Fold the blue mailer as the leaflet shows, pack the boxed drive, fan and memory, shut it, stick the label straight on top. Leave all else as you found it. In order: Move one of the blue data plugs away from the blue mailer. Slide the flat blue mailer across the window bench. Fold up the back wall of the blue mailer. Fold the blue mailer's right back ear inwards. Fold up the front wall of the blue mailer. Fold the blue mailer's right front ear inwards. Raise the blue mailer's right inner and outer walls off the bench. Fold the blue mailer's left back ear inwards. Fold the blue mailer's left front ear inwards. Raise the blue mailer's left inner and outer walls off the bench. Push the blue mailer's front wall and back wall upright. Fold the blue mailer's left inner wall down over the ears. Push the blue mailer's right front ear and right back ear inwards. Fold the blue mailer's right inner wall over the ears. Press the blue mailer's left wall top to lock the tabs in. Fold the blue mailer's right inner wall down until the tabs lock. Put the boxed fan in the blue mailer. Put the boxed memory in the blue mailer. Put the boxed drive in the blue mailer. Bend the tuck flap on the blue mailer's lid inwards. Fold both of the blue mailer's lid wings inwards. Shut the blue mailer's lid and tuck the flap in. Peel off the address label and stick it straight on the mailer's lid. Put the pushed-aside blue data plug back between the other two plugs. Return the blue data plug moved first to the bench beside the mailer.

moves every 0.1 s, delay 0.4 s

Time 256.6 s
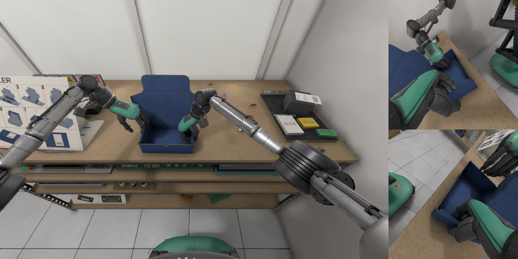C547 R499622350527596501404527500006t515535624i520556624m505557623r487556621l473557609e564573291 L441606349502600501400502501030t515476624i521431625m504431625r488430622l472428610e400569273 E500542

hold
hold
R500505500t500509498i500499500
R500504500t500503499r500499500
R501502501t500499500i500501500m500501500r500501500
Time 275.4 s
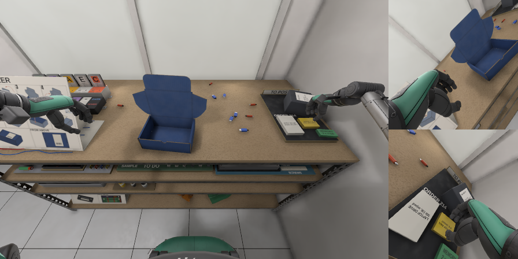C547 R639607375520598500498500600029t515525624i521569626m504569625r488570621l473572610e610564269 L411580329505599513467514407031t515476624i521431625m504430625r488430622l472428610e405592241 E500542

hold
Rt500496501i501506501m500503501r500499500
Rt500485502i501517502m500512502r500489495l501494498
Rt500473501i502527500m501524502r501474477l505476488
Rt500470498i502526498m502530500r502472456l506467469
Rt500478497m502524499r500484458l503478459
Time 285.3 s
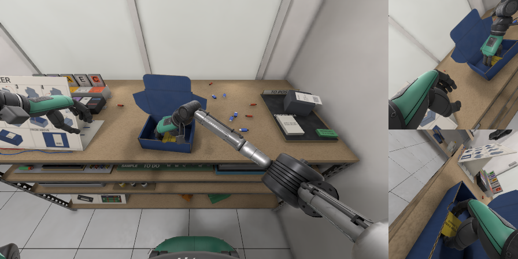C547 R473622351502598521401500511056t515510624i524581625m506581626r490542556l478542551e558580285 L411579329505599513467514407031t515476624i521431625m504430625r488430622l472428610e405592241 E500542

R500487500t500499500i500502500m500502500
R499474500t500498500i500503500m500503500
R500462500t500494500i500507500m500507500r500499504l501498502
R501456500t500495500l501497503
R508461499500502500500t500497500r500497504l500498505
R518470499500504501500r500499505
R536481498501508502500e533501495
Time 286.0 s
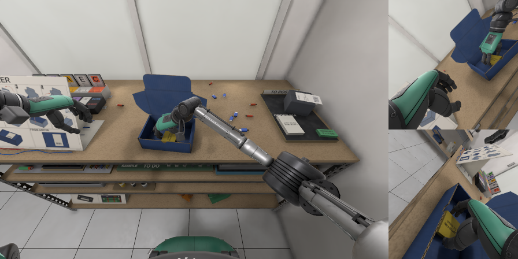C547 R473617351502598521401500511062t515507624i524584626m506584626r490542556l478542551e558579286 L411579329505599513467514407031t515476624i521431625m504430625r488430622l472428610e405592241 E500542

R550488498501511502500t500501500r500501503l501500502
R557494498501513502500r500500502
R558497498500514501500r500500502l500500502
R557500499500514500500l500500502
R557502500500513500500
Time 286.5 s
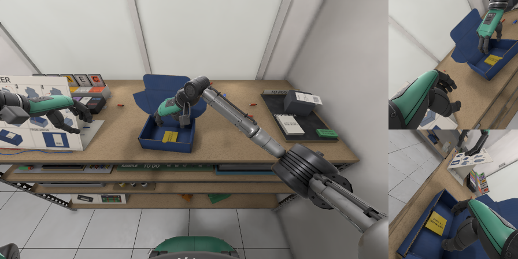C547 R481599350502598522402498517073t515502624i524590626m506590626r490540563l478539556e567576288 L411580329505599513467514407031t515476624i521431625m504430625r488430622l472428610e405592241 E500542

R557504501499513499500
R557505501499514499500
R557505502499514499500
R557505502499514500500
R557505503499514500500
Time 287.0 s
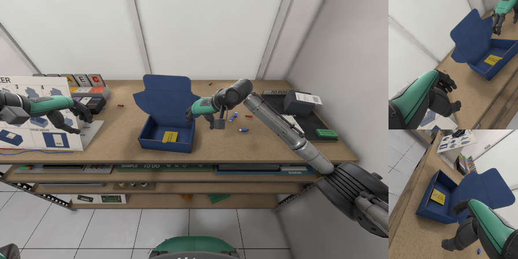C547 R511598350505597523409495541072t515503624i524590626m506590626r490540566l478539559e589578277 L411580329505599513467514407031t515476624i521431625m504430625r488430622l472428610e405592241 E500542

R557505504500513499500
R557504504500513499500
R557503504499514500500
R557503504499514500500
R557502505499514500500
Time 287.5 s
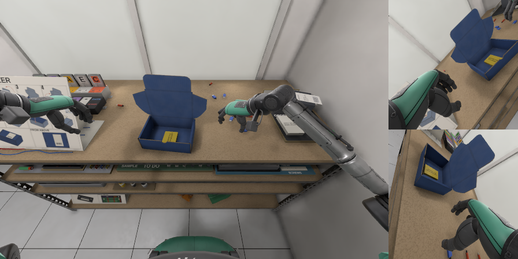C547 R542601351511598519422496563072t515503624i524590626m506590626r490540566l479539559e606576264 L411580329505599513467514407031t515476624i521431625m504430625r488430622l472428610e405592241 E500542

R557502505499514500500
R556502504499514500500
R556502504500514499500
R557502504500514499500
R557503504499514500500
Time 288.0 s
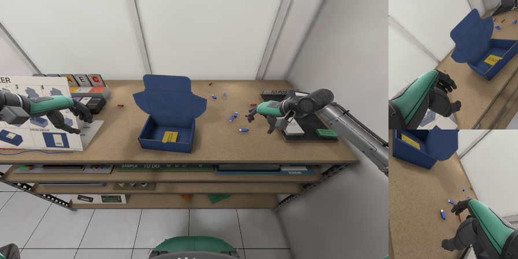C547 R572603353515598515440497580072t515503624i524590626m506590626r490540566l479539559e616569254 L411580329505599513467514407031t515476624i521431625m504430625r488430622l472428610e405592241 E500542

R557503504499514500500
R556503505500513499500
R556503504500513499500
R556504504500514499500
R556504504499514499500
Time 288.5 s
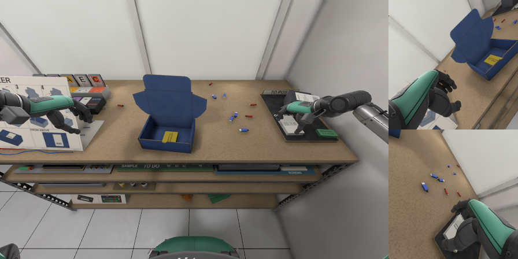C547 R603604356518598509463498593072t515503624i524590626m506590626r490540566l479539559e621563248 L411580329505599513467514407031t515476624i521431625m504430625r488430622l472428610e405592241 E500542

R556504504499514499500
R554504504500513499500
R548503504500512499500
R540501503500510499500
R523501502500506499500
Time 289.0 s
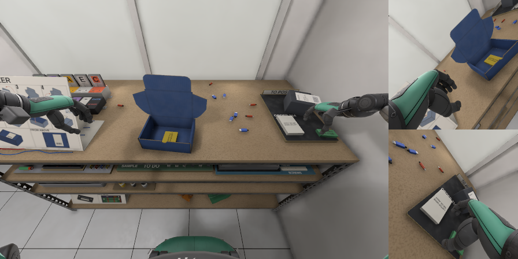C547 R633606358519598503487499599072t515503624i524590626m506590626r490540566l479539559e622562250 L411580329505599513467514407031t515476624i521431625m504430625r488430622l472428610e405592241 E500542

R508500501
hold
hold
hold
hold
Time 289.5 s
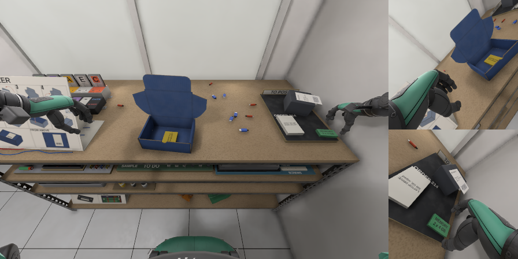C547 R656607360520598499507500600072t515503624i524590626m506590626r490540566l479539559e619562257 L411580329505599513467514407031t515476624i521431625m504430625r488430622l472428610e405592241 E500542

R498506500t500505500i500497500m500495500
R498512500
R498516499i500497500m500495500
R499517499t500504500i500497500m500496500
R499519500i500497500
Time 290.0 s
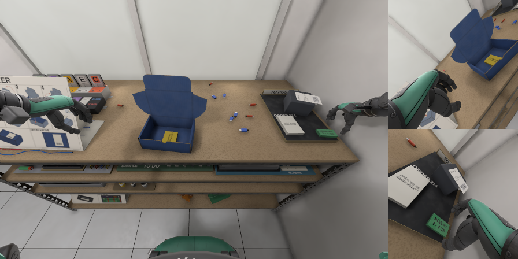C547 R656607360521598499507499600072t515503624i524590626m506590626r490540566l479539559e619562257 L411580329505599513467514407031t515476624i521431625m504430625r488430622l472428610e405592241 E500542

R499520500t500501500i500501500
R500516500t500505500i500498500m500497499r500500499l500500499
R500511499t500501500i500499500m500500499r500501500l501500500
R500505500t500503500i500499500m500499500
Rt500498500i500499500m500502501r500500501l500500501
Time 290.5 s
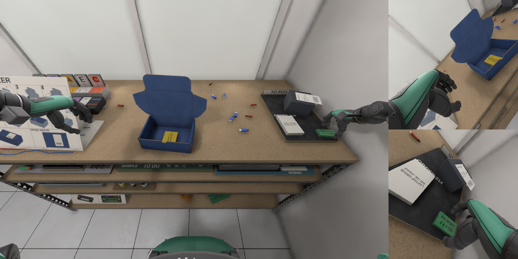C547 R655616360520598499507500600059t515510624i524585626m506583626r490540566l479539559e617565258 L411580329505599513467514407031t515476624i521431625m504430625r488430622l472428610e405592241 E500542

Ri500498500
Rm500501500 L501500500
Rt500503500m500496500
R500500499t500505500i500495500m500494500
R500498499
Rt500504500m500494500
